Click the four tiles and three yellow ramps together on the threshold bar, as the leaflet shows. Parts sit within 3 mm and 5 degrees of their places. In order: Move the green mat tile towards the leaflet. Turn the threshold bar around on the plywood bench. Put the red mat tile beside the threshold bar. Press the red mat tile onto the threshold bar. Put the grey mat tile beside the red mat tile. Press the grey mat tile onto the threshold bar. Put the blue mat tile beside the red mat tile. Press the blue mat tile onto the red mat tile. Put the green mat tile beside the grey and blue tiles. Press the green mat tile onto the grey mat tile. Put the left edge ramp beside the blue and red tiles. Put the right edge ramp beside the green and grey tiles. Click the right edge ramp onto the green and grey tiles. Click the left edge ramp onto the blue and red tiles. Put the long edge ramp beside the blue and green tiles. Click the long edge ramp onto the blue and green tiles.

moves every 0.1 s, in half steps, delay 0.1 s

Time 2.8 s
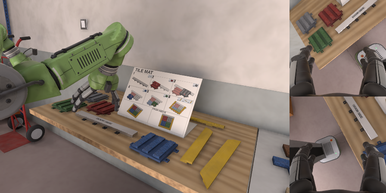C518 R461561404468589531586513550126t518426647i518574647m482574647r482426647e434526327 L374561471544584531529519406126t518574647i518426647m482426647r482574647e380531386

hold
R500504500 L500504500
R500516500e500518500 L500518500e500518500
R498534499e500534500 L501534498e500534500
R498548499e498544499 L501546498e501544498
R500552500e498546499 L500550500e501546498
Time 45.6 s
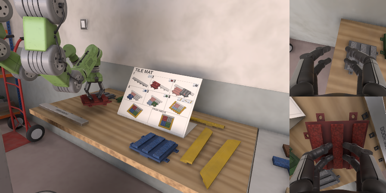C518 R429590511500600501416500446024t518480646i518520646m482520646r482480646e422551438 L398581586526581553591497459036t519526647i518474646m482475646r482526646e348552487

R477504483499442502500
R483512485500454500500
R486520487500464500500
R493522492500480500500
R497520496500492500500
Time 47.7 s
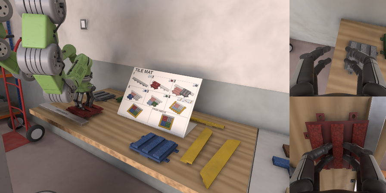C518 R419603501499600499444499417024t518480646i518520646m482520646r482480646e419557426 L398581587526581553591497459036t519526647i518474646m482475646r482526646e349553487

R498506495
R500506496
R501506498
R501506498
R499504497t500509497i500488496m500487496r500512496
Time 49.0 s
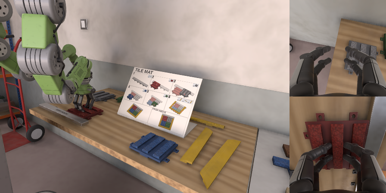C518 R419605501500600500444500417032t518476646i518523646m482523646r482476646e419558425 L398581586526581553591497459036t519526647i518474646m482475646r482526646e349553487

Rt500497500i500503500r500496500
R499500497i500503501m500503501
R499494497
R501486498t500495500i500505501m500507501r500494501
R501480498t500491500i500509500m500510500r500491500
R500480496t500487500i500514500m500514500r500487500
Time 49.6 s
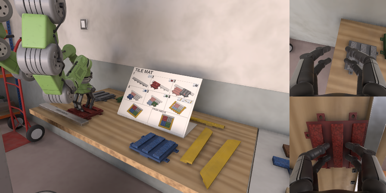C518 R419603501499600500444500417044t518470646i518529647m482530647r482470646e419557425 L398581586526581553591497459036t519526647i518474646m482475646r482526646e349553487

R497486492t500484500i500517500m500516500r500484500
R493490490503500499500t500483500i500518500m500517500r500482500
R490492484i500514500m500513500
R487494476503500499500t500493500
R484496473503500499500
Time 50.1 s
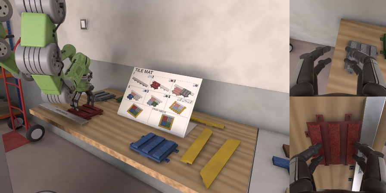C518 R417600498500600502444501417086t519449646i518551647m482551647r482449646e419557422 L398581586526581553591497459036t519526647i518474646m482475646r482526646e348553487

R481498469504500497500
R481500469
R484500473501500498500
R486500478501500498500
R488500479
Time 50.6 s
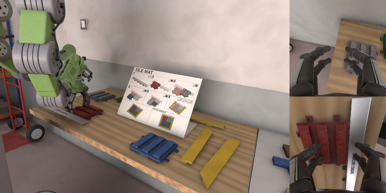C518 R413600491502600504444504417088t519448646i518552647m482552647r482449646e418557414 L398581586526581553591497459036t519526647i518474646m482475646r482526646e349553487

R491500482503500499500
R493500486
R493500490
R494500493
hold
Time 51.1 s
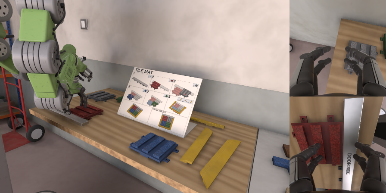C518 R410600488503600505444506417088t519448646i518552647m482552647r482449646e419558411 L398581586526581553591497459036t519526647i518474646m482475646r482526646e349553487

hold
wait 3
R501506498
R501514498
R501518498
R501520498
